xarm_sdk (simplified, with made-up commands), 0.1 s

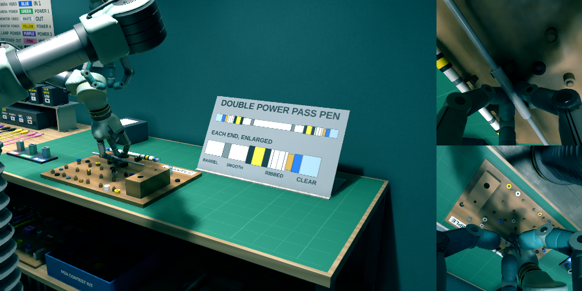R 448 -216 282, 0 1 -100, -16 99 0, 22, tips 0 -19 133, 16 10 133, -16 10 133. L 597 -72 38, 34 0 -94, -94 1 -34, 5, tips 0 15 147, 6 -6 143, -5 -6 143. Base. Camera -281 -974 446, 82 50 -29, 52 -85 0
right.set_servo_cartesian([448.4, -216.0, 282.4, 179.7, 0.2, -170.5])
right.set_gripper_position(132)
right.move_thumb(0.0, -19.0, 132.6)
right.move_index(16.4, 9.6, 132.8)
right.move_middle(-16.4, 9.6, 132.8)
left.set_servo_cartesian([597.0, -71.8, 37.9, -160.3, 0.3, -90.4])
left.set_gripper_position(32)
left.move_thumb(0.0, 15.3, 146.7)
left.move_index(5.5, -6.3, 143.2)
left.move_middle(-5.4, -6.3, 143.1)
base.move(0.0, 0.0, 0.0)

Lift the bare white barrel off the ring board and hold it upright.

right.set_servo_cartesian([448.4, -215.9, 282.4, 179.8, 0.2, -170.6])
right.move_thumb(0.0, -18.6, 131.9)
right.move_index(16.0, 9.0, 132.9)
right.move_middle(-16.0, 9.0, 132.9)
left.set_servo_cartesian([596.9, -71.5, 53.2, -160.2, 0.1, -90.1])
left.set_gripper_position(0)
left.move_thumb(0.0, -4.5, 136.0)
left.move_index(-9.2, 5.9, 131.6)
left.move_middle(9.5, 5.3, 131.4)
base.move(-0.1, 0.2, 0.0)
